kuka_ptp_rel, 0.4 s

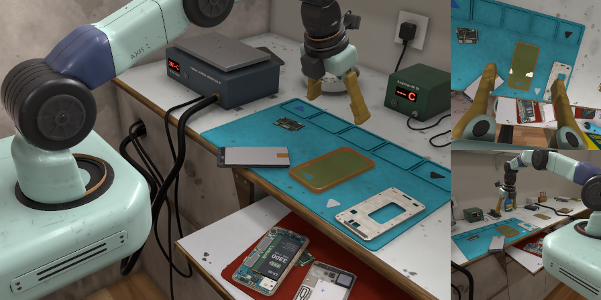R joints 2 58 46 0 56 1, 540 -14 910, 34 -1 -94, -5 -100 0, 100. Torso joints 688. Camera -74 -507 1283, 51 68 -52, 80 -60 -1

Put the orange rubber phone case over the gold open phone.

PTP_REL {A1 0.12, A2 0.10, A3 0.80, A4 0.05, A5 -0.91, A6 -0.13}
SET_torso({t1 -30.9})
